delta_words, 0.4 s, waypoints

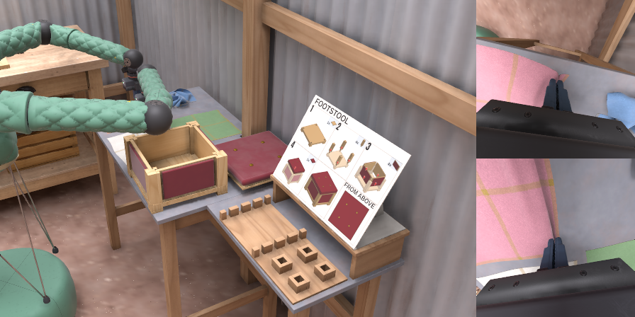R -374 1090 2067, 0 100 0, 87 0 49, 2. L -458 1090 2235, 1 100 0, 87 -1 48, 2. Base. Camera 1103, 0 53 85, 100 -1 0

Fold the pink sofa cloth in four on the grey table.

R left 3 up 11 near 2 tipaway 1 tipright 3 close 2 L left 3 up 12 near 2 tipaway 2 tipright 2 close 1 B500500500
